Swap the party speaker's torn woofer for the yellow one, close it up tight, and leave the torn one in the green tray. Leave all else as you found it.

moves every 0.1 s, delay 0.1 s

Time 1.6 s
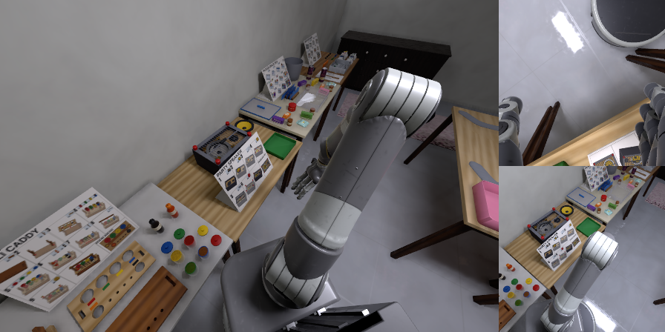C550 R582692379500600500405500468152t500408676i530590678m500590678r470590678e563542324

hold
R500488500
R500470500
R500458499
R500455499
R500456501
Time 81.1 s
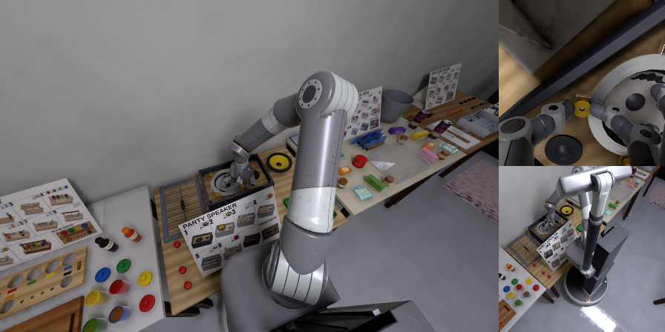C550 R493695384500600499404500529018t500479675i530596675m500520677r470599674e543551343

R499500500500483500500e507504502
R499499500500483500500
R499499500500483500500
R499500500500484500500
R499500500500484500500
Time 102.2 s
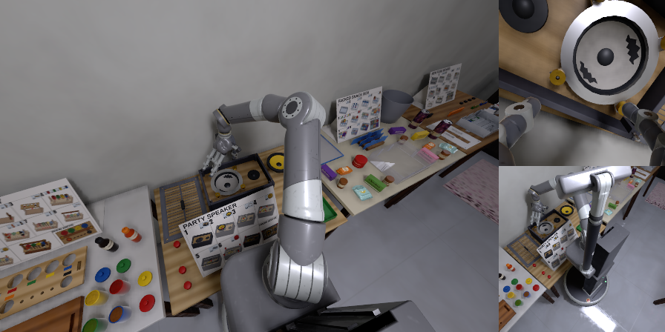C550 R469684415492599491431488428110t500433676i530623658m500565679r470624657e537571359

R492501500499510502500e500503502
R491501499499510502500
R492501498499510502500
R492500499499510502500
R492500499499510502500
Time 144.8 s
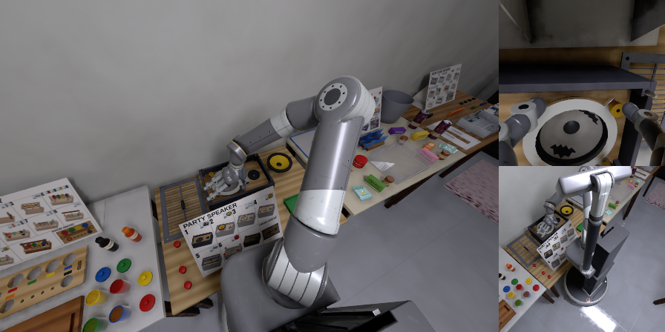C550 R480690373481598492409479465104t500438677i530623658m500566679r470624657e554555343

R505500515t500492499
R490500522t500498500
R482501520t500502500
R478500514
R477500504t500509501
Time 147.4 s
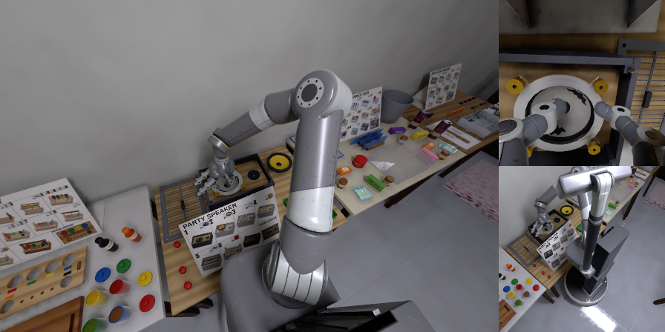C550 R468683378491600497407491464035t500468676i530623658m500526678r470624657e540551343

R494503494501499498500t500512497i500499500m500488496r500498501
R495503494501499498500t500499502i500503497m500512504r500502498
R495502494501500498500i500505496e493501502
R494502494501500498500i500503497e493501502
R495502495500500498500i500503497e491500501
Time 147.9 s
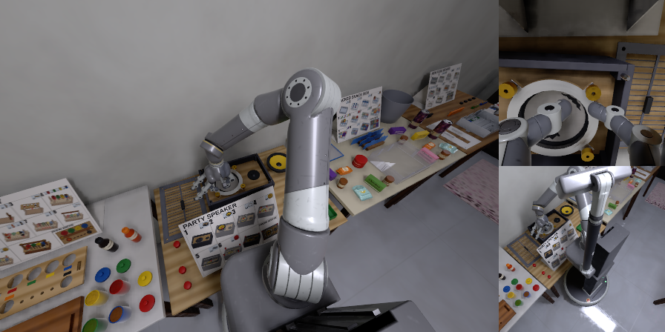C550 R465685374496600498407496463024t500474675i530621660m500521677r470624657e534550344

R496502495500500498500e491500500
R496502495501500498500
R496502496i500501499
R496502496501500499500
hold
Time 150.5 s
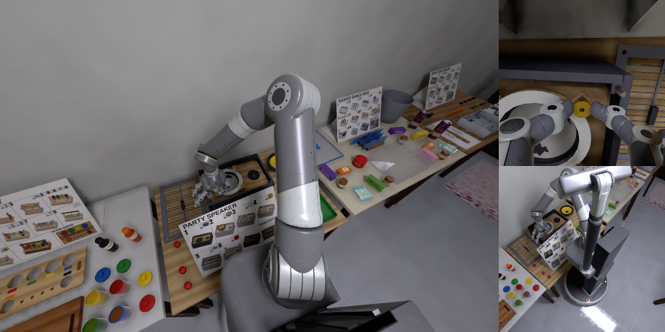C550 R461694371500600500407500464020t500477675i530614665m500521678r470613666e526554347

R500497500i500492505r500492505
R500494500i500492505r500493504
R500493500i500492505r500493504
R503485501i500492504r500493504
R508471503
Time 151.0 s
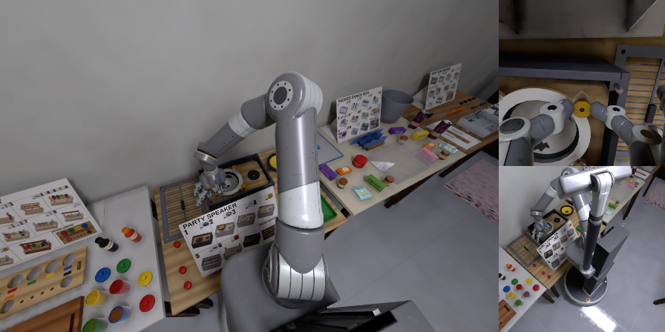C550 R461691371500600500407500463020t500477675i530602673m500521678r470602672e526553346

R520467507i500495502r500494503
R536475512e530486483
R547487517e534492487
R552495519
R551499518
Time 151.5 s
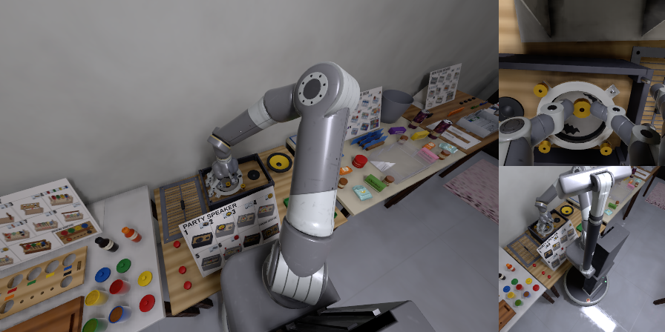C550 R478679377500600500407500463020t500477675i530596676m500521678r470595676e539545337

R551500518
R551500518
R551500518
R551500518e526504493
R551500518e526506493
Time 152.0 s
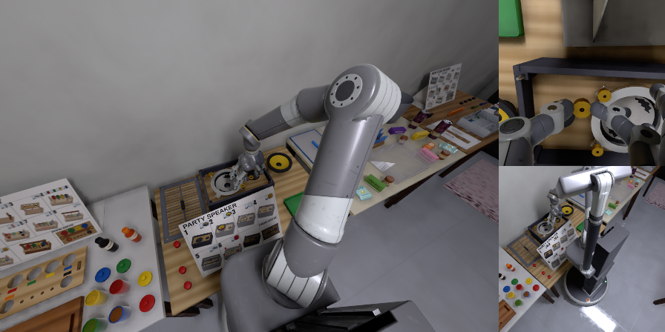C550 R507679387500600500407500463020t500477675i530596676m500521678r470595676e554544332

R552500518e524506493
R551500519
R551500518
R552501518
R551502519
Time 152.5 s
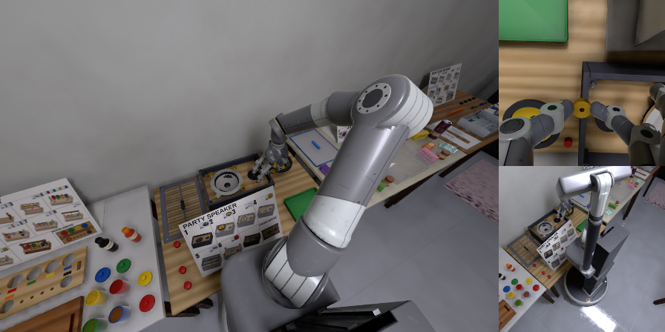C550 R532679396500600499407499463020t500477675i530596676m500521678r470595676e568548328

R551504518
R550507518e521515501
R550511517e522519504
R548518517e519522507
R544525516e517525509
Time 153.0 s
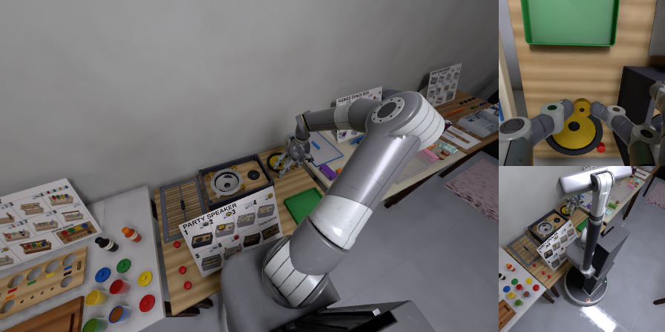C550 R563683407499600499407499463020t500477675i530596676m500521678r470595676e579556328

R537533513e516529512
R529541510e515531514
R520547507e512533516
R511551504
R504550502
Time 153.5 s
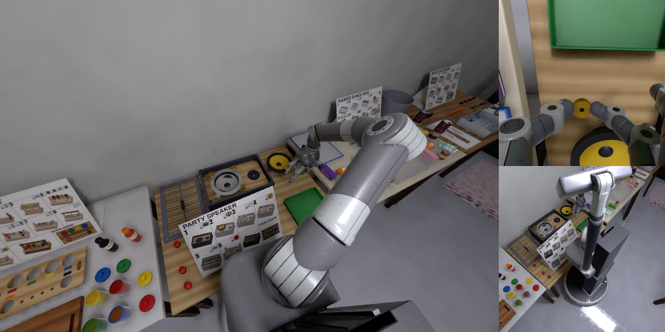C550 R580705412499600499407499464020t500477675i530596676m500521678r470595676e588573335

R499545501
R498538500
R499529500
R499517500
R499507499
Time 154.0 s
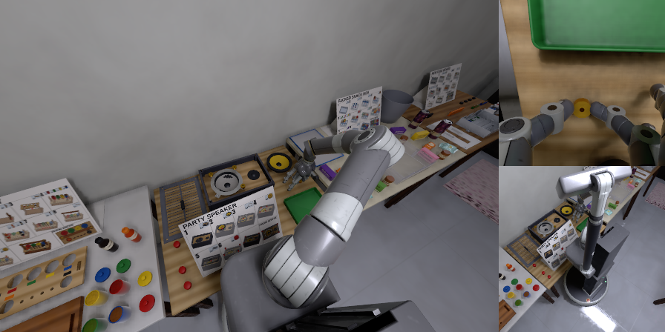C550 R581726412500600499407500464020t500477675i530596676m500521678r470595676e590587342

hold
hold
hold
R500501500t500505498m500491497
Rt500501500m500499500
R500501500t500498500m500501500
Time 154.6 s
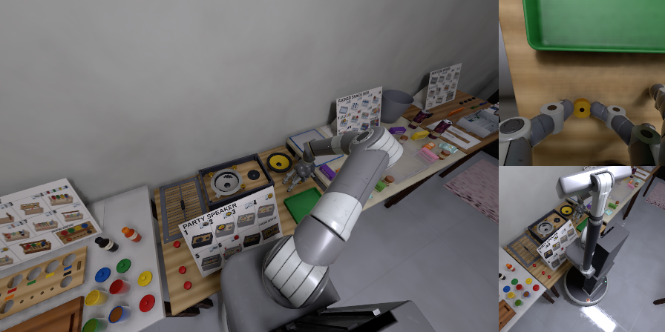C550 R581727412500600500407500464021t500477675i530596676m500521678r470595676e590588343

R500498500t500497500m500502500
R500485500t500496500m500503500
R499469500e501479489
R497457500i500512494r500512494e500473486
R494453499i500517491m500501500r500517491
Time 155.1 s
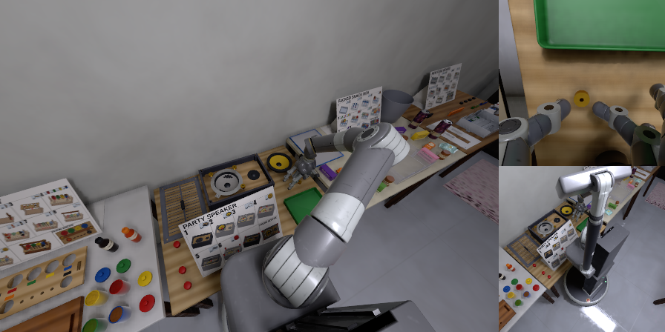C550 R580718412500600500407500464029t500473676i530596676m500525678r470595676e590584341

R486453500500499500500t500499500i500516490m500501500r500517490
R477456501500498500500i500515489r500516489
R468463501499497500500i500513490r500513490
R461469502499497500500r500510492
R455476502499496500500i500505496e483485502
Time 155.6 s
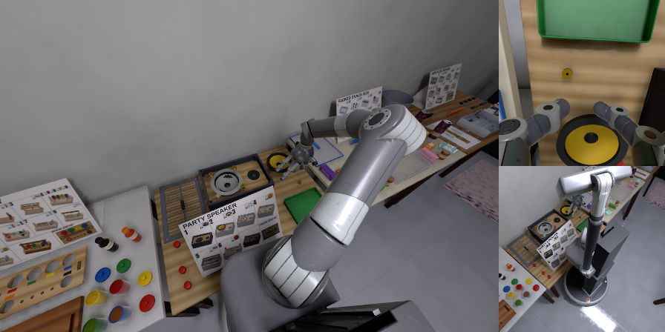C550 R568695413500600500408501460031t500472676i530621660m500526678r470620660e584567335

R452482501499496500500
R451488501500496501500
R450492502500496501500i500501499r500501499
R449495502500496500500
R448496502500496500500
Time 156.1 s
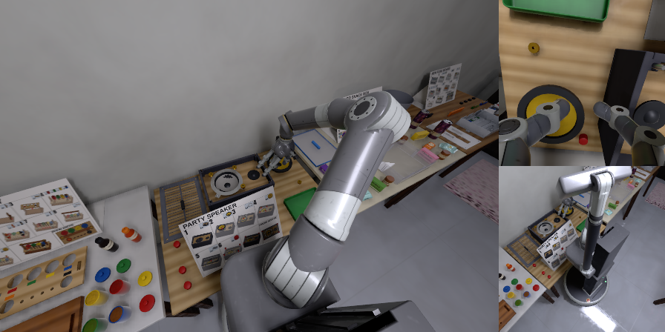C550 R542687414500600500411500454031t500472676i530624657m500526678r470624657e573561338

R449498501499496500500e480502514
R449499501500495500500
R450499502500495501500
R449498502500496501500
R449498501500496500500
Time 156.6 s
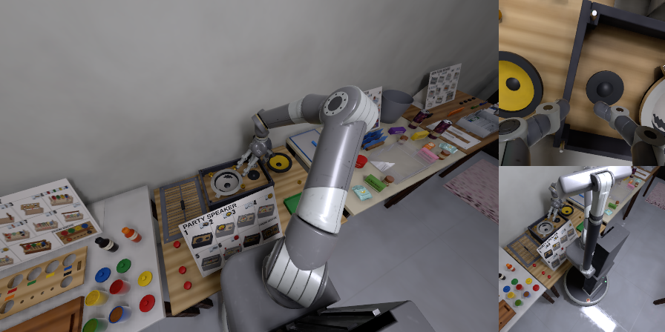C550 R514686415500600500416500446031t500472676i530624657m500526678r470625657e560562346

R449499501500496500500
R451499501500496500500e475509513
R454499501500496500500
R462502501501496501500
R471505501
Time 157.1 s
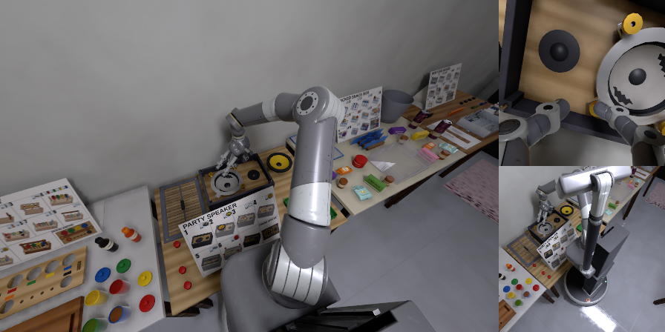C550 R487685416501600500420500440031t500472676i530624657m500526678r470625657e545565353

R484504501500499500500
R495501501
hold
hold
hold
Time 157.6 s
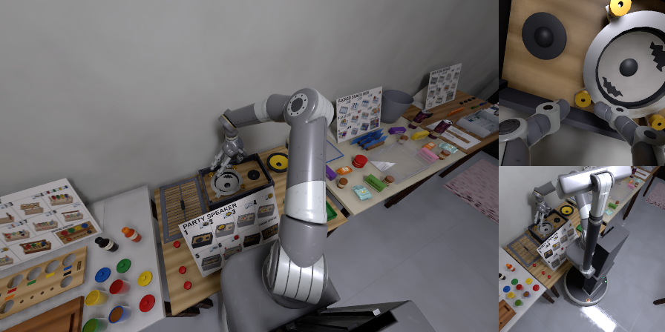C550 R481687416501600500421500439031t500472676i530624657m500526678r470625657e540567356

R499508500500499501500
R498516500
R498518500
R499514500
hold
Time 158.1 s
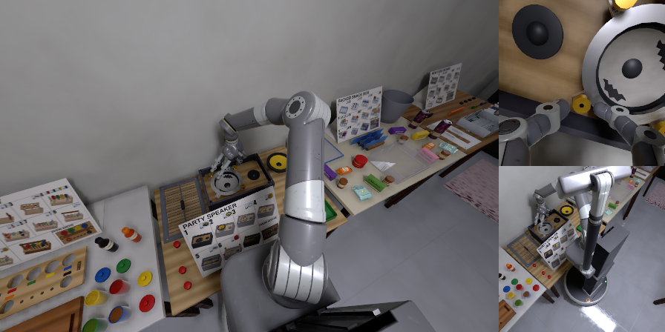C550 R480693416500600500421500438031t500472676i530624657m500526678r470625657e540570357

R501502499
R500500500
hold
Rt500504500m500495500
Rt500505500m500494500
Rt500505500
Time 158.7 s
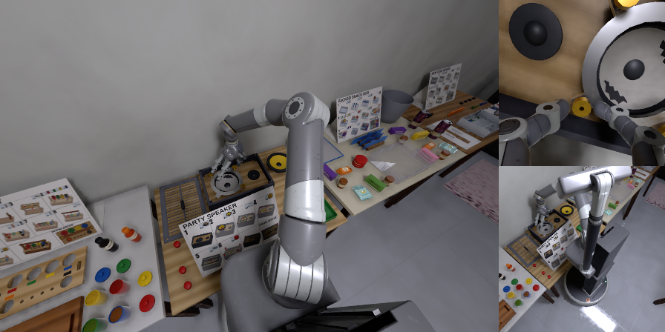C550 R480694416500600500421500438029t500472676i530624657m500525678r470625657e540571358

Rt500505500m500498500
Rt500502499m500495498r500499501
Rt500506498i500495505m500488496r500495504
Rt500510496i500493506m500482493r500493506
Rt500511496i500493506m500482493r500492506
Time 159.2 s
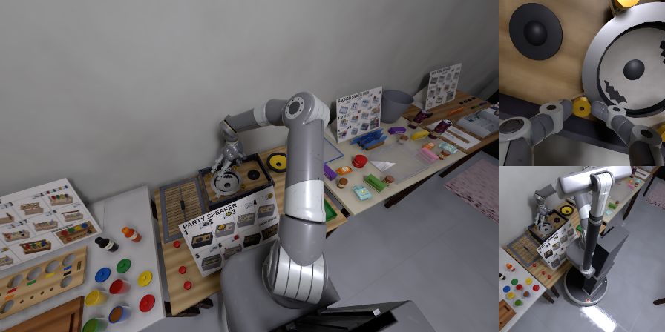C550 R480694416500600500421500438022t500476676i530624657m500521678r470624657e540571358

Rt500512496i500492506m500482493r500492506
Rt500511496i500492506r500492506
Ri500492506r500492505
R500498500i500492505r500492505
R500496500i500492505r500492505
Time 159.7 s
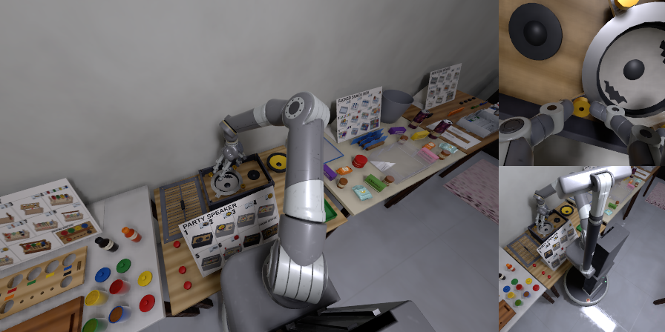C550 R480694416500600500421500438020t500477675i530612668m500520678r470611667e540571358

R500493500i500494504r500492505
R502490500i500494503r500492504
R508480500i500496502r500491504
R517471500e515483487
R533475500i500497501r500496502e524484485
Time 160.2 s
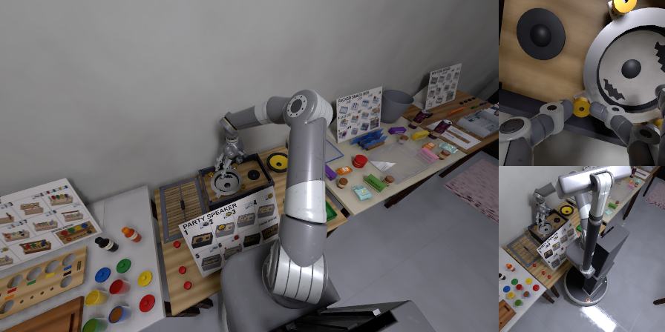C550 R482689416500600500421500438019t500477675i530601674m500520678r470598674e541568356

R547486501e529488485
R553493502i500496501e530491485
R553495502500501500500i500496502e529493485
R553496501
R553496501
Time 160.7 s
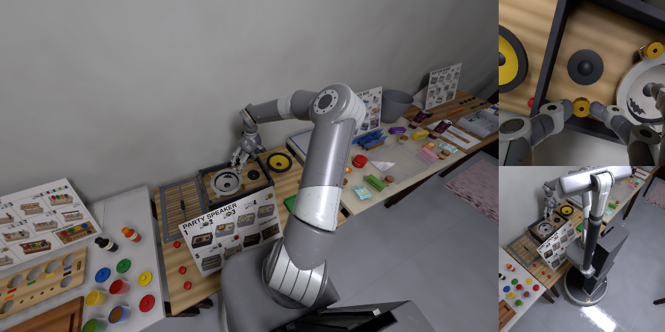C550 R506680417499600501421500439019t500477675i530596675m500520678r470594676e556561347

R553497501499501500500
R553497501
R553500502
R553503502e524504489
R552509501500501499500e524508491
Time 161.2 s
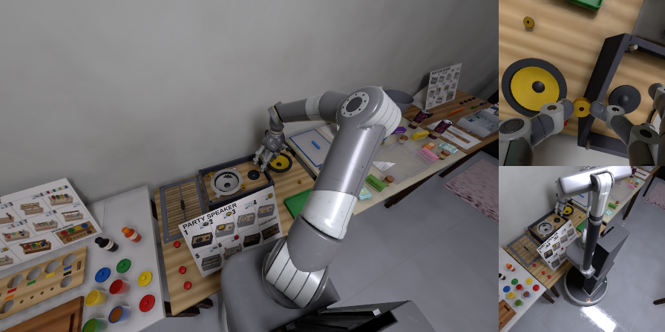C550 R532679417499600500420499439019t500477675i530594677m500520678r470594676e569559339

R551515501
R546524501
R540532501
R530541501
R519547501
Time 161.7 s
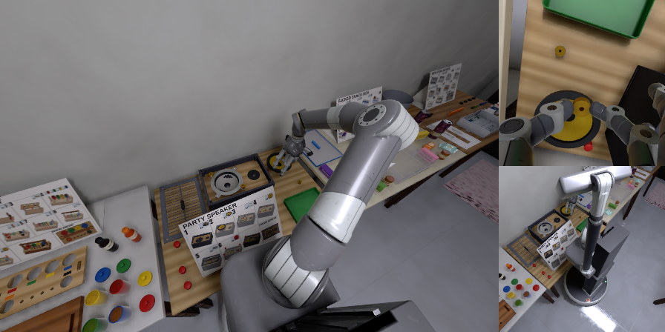C550 R562690417500600500420499440019t500477675i530594677m500520678r470594676e581567337

R509551500
R503551500e506532514
R500547500501501500500
R499541500
R498531500
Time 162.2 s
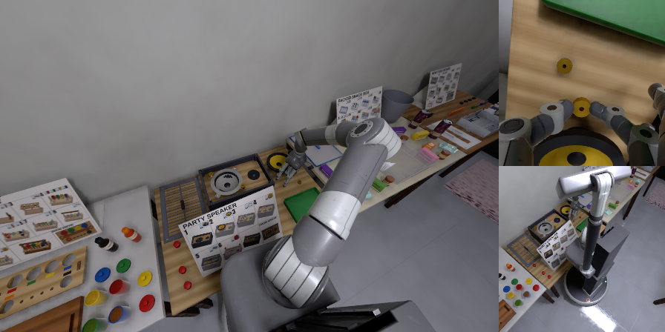C550 R567717417499600499420499441019t500477675i530594677m500520678r470594676e585584344

R499522500
R500512500
hold
hold
hold
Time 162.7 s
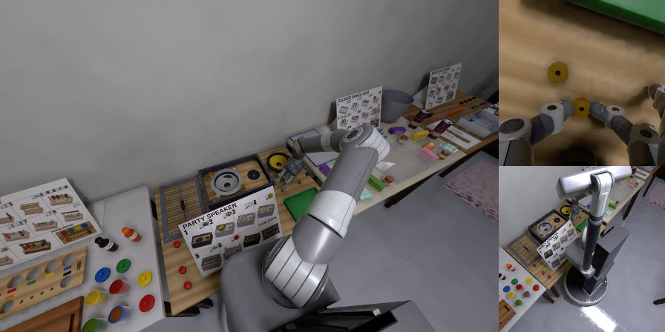C550 R567727418499600500419500441019t500477675i530594677m500520678r470594676e585591348

hold
R500501499t500508497m500487495
Rt500503499m500495499
Rt500499500m500501500
R500498500t500498500m500502500
R499485500t500497500m500503500
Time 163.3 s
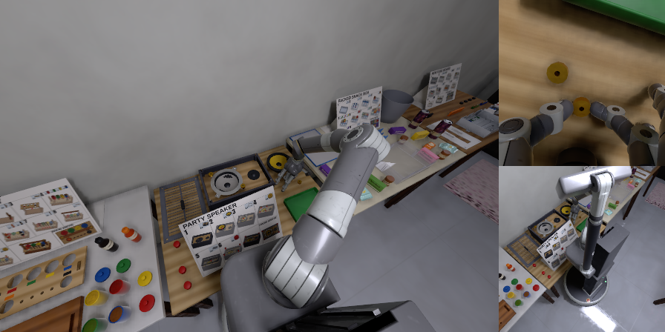C550 R567727418500600500419500441021t500476675i530594677m500521678r470594676e585590348

R499469500t500497500m500503500
R500457500i500510495m500503500r500510495
R500451500499500500500i500517491r500517491e499471486
R497449499t500499500i500521487m500502500r500517491e498470485
R493450497499501500500i500518487m500501500r500516490e495469485
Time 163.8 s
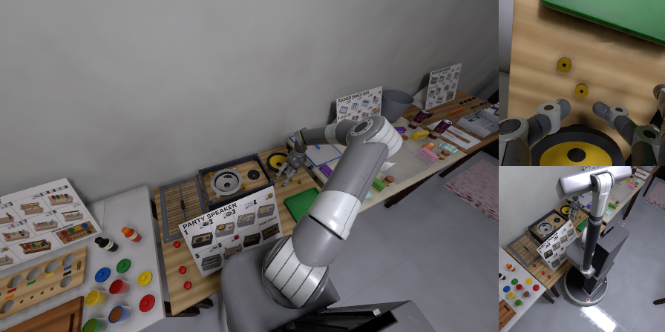C550 R567710417500600500419500441029t500473676i530603672m500525678r470603672e584579342

R484453493500503500500t500499500i500513490r500514490e491468485
R475458489500505500500i500508493r500510492e487469486
R467467485499507500500i500505496r500506495e484472488
R460476482499509500500r500503497e482475491
R456485480499509500500e481479494
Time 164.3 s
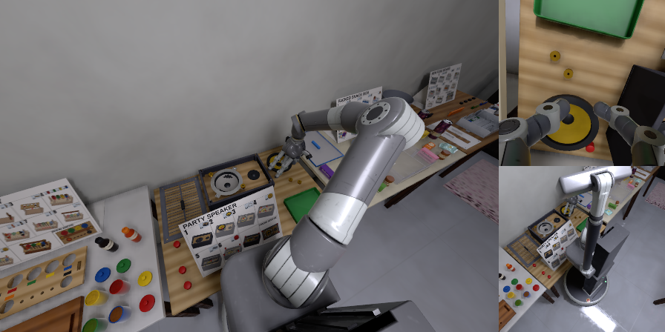C550 R556686413500600500415500447031t500472676i530623658m500526678r470623659e579561334

R454492479499509500500r500501499e480482497
R453498478499510500500r500504497e480486500
R453501478500510500500
R453504478500510501500r500502498
R453505478500510501500
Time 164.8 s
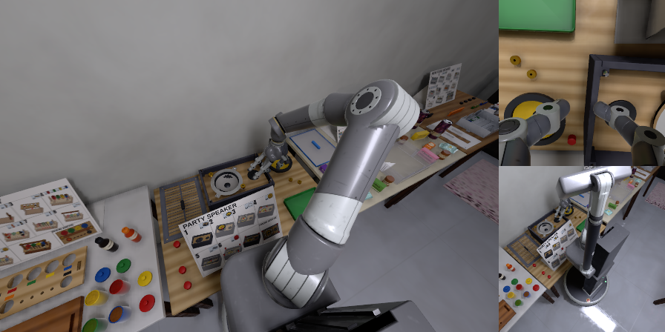C550 R531682401501600500407501464031t500472676i530625657m500526678r470624657e567551333

R454506478499509500500
R454505478499509500500
R454505478500509501500e478497507
R457505480500509501500e479499507
R464505483500508501500e480499506
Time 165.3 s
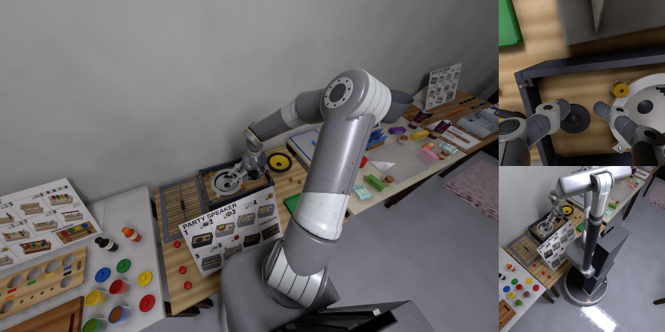C550 R505685389501600500402501482031t500472676i530625657m500526678r470625656e553548336

R471503486500506500500e483499504
R484501492
R495500497
hold
hold
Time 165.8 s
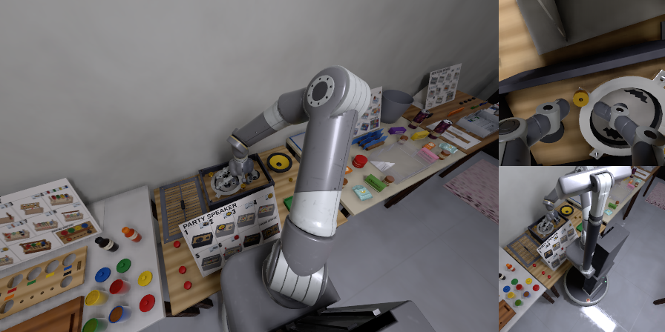C550 R493686383501600500400501491031t500472676i530625657m500526678r470625656e546547338

R500509501500500501500
R501517502
R502518502500500501500
R501514501
R500507500
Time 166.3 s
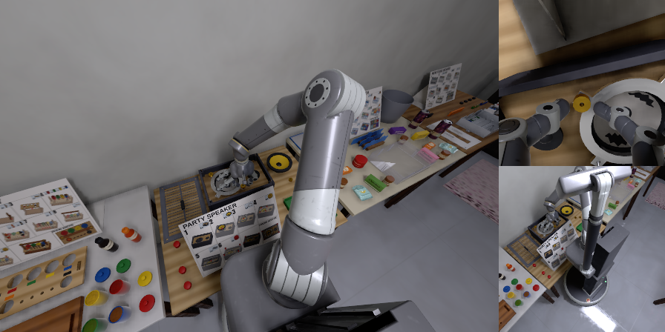C550 R493692384500600500400500491031t500472676i530625657m500526678r470625656e546551341

hold
hold
Rt500504500m500495500
hold
Rt500504500m500495500
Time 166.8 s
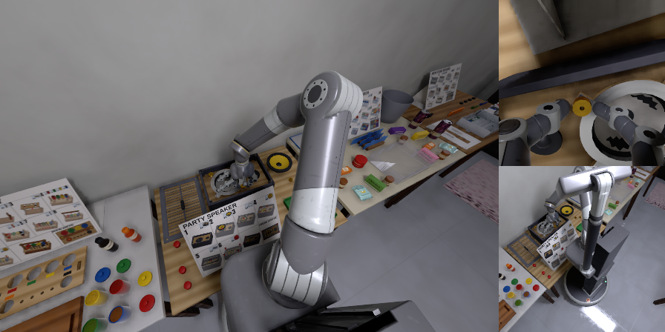C550 R493694384499600500400499491027t500473676i530625657m500524678r470625656e545552343

Rt500504500m500494500
Rt500504500m500499499
Rt500502499m500495498r500499501
Rt500506498i500497503m500489496r500494505
Rt500509496i500493506m500482493r500493506
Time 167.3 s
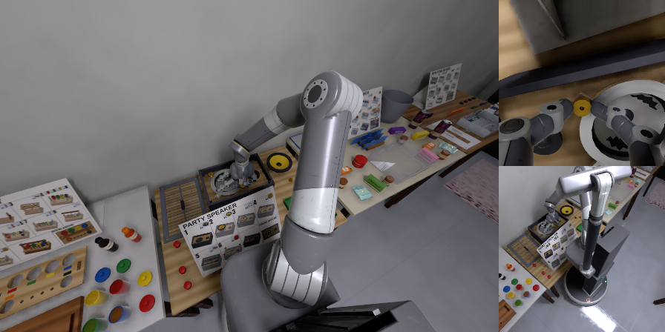C550 R493694384499600500400499491021t500476676i530625657m500521678r470625657e545552343

Rt500510496i500492507m500482493r500493506
Rt500511496i500492506m500482493r500492506
Ri500492506r500492506
R500498500i500492506r500492506
R500496500i500492505r500492505
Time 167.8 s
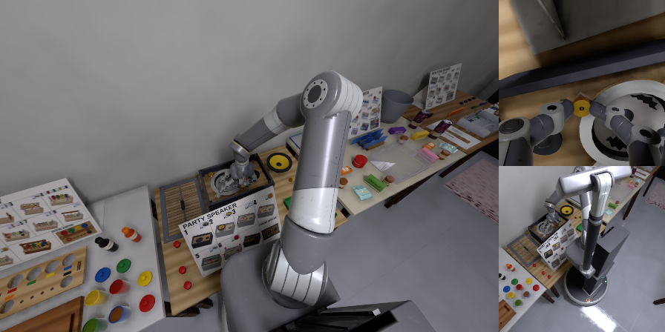C550 R493694384499600500400499491019t500477675i530613667m500520678r470613667e545552343

R500494500i500494504r500492505
R501490500
R507479501i500496502r500493504
R515470503
R529474506
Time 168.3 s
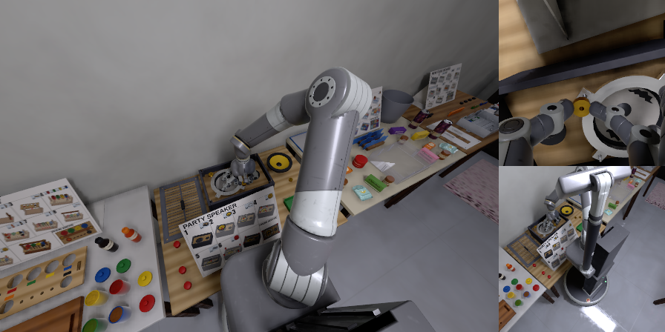C550 R495687384499600500400499491019t500477675i530604672m500519678r470602673e547548339

R542484510i500496502r500497501
R550493513
R551498513i500496502r500498501e527503490
R551500512i500497501r500497501e527504491
R551500511500499500500e524504491
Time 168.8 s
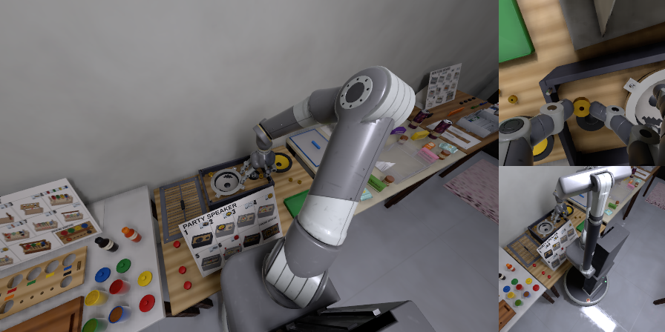C550 R519680390499600500400499491019t500477675i530599675m500519678r470598675e559544329

R551499512i500497501e522504491
R551499512500500499500e521506492
R551500512
R550502512
R551503512
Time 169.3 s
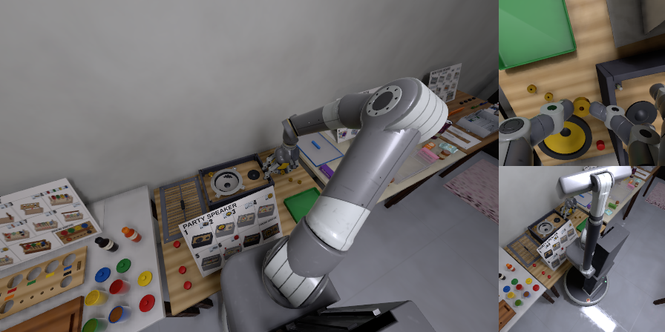C550 R547680396499600500401499490019t500477675i530596676m500519678r470595676e572548325

R551506512
R549511512
R547516511500499499500
R544523510e522524505
R539530509e522528508
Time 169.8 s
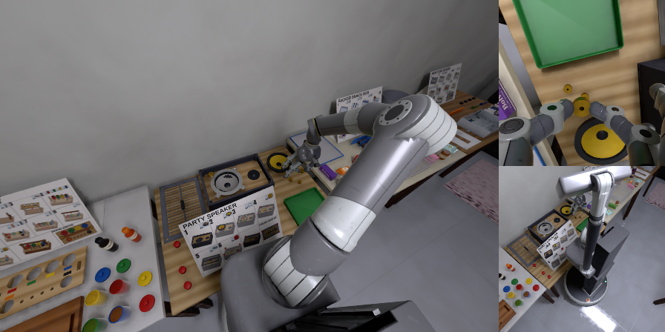C550 R575686403499600499401499489019t500477675i530596676m500519678r470595676e582556325

R532538507
R523544506501500500500
R512548504
R505549502
R500545500
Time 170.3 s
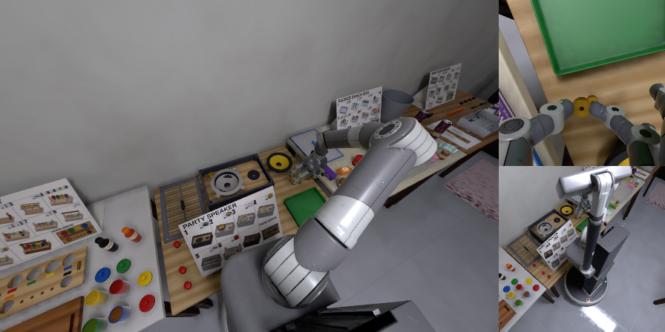C550 R588710405499600499401498489019t500477675i530596676m500519678r470595676e592573331

R498539499
R499530500
R499523500
R499512500
hold
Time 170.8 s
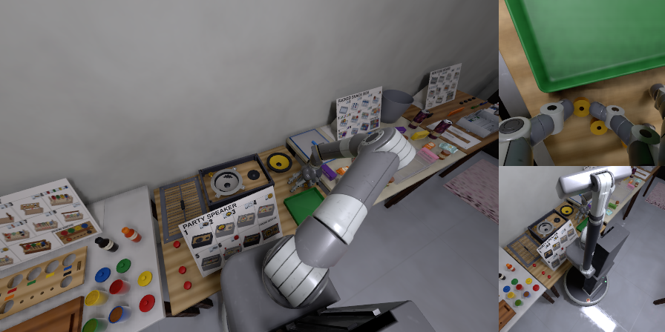C550 R588728405499600499401499489019t500478675i530596676m500519678r470595676e593586338

R499500500
R500500500
Rt500508498i500499500m500487496
R500501500t500503500m500495499
Rt500499500i500501500m500501500
Rt500498500i500501500m500502500
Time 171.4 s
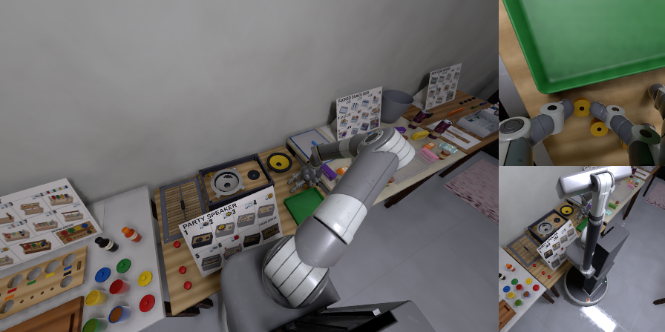C550 R588728406499600500401499489019t500478675i530595676m500520678r470595676e593586338

R500499500t500496500m500503500
R500486500t500496500m500503500e502491493
R499469500e500480489
R497456499i500513493m500502500r500513493e497471486
R492451500i500517491m500502500r500520489e493467485
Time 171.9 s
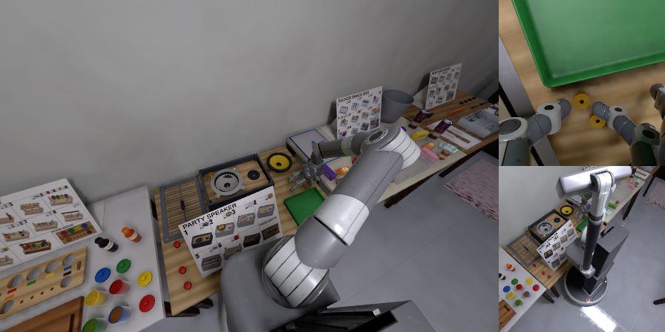C550 R588721405499600500401499489027t500473675i530596676m500524678r470595676e593582336

R485452499499499500500i500516490r500520488e489467487
R476455499499498500500i500514490r500516488e486469490
R465462499500498500500t500499501i500512491r500511491e483472494
R458470499500498500500i500510492e480477498
R453477499499498500500r500504497e479482502
